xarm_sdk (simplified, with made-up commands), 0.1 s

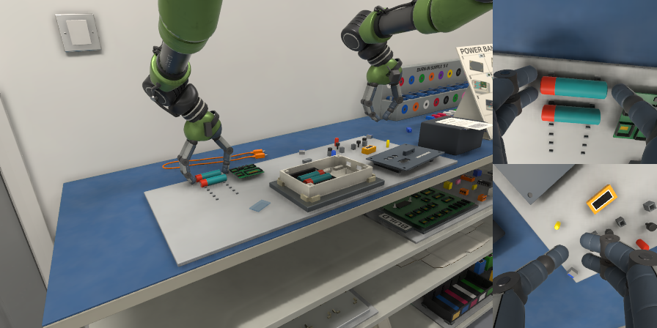R 477 -343 105, 0 0 -100, 44 90 0, 12, tips 0 -15 145, 12 14 146, -12 14 146. L 564 155 27, 0 1 -100, 0 -100 -1, 74, tips 0 46 146, 12 -45 146, -12 -45 147. Base. Camera -102 370 308, 84 -41 -36, -46 -89 -7
right.set_servo_cartesian([476.7, -342.7, 105.3, -179.8, 0.0, 153.7])
right.set_gripper_position(79)
right.move_thumb(0.0, -15.0, 145.4)
right.move_index(11.5, 13.7, 146.3)
right.move_middle(-11.5, 13.8, 146.3)
left.set_servo_cartesian([564.0, 155.3, 26.5, -179.3, 0.1, -0.1])
left.set_gripper_position(500)
left.move_thumb(0.0, 46.5, 145.6)
left.move_index(11.5, -44.8, 146.5)
left.move_middle(-11.5, -44.9, 146.9)
base.move(0.0, 0.0, 0.0)

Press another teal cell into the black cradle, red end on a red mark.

right.set_servo_cartesian([476.4, -342.7, 105.3, -179.8, 0.0, 153.7])
right.set_gripper_position(81)
right.move_thumb(0.0, -15.5, 145.5)
right.move_index(11.5, 13.9, 146.2)
right.move_middle(-11.5, 13.9, 146.2)
left.set_servo_cartesian([564.1, 156.0, 26.5, -179.3, 0.1, -0.1])
left.set_gripper_position(392)
left.move_thumb(0.0, 36.5, 145.6)
left.move_index(11.5, -39.8, 146.5)
left.move_middle(-11.5, -34.9, 146.9)
